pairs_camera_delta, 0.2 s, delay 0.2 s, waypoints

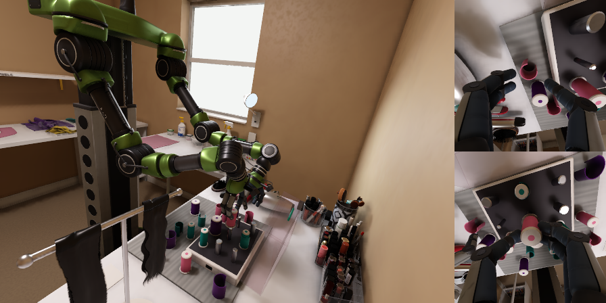R 20 214 725, -14 94 31, -62 16 -77, 23, tips 0 -21 145, 12 20 146, -12 19 146. L 104 230 892, -12 94 32, -77 11 -63, 46, tips 0 32 145, 12 -31 147, -12 -31 147. Base. Camera 593, 12 -94 -32

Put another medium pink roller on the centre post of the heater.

R: position x=+1 y=+5 z=+1 rotation rx=-0.1 ry=+0.1 rz=-0.3 grip=-15 thumb thumb_x=+0 thumb_y=+9 thumb_z=-3 index index_x=+0 index_y=-7 index_z=-2 middle middle_x=+0 middle_y=-8 middle_z=-3 | L: position x=+0 y=+0 z=+1 rotation rx=+0.1 ry=+0.0 rz=+0.0 grip=-1 thumb thumb_x=+0 thumb_y=+0 thumb_z=+0 index index_x=+0 index_y=+0 index_z=+0 middle middle_x=+0 middle_y=+0 middle_z=+0 | base forward=+0 left=+0 turn_left=+0.0
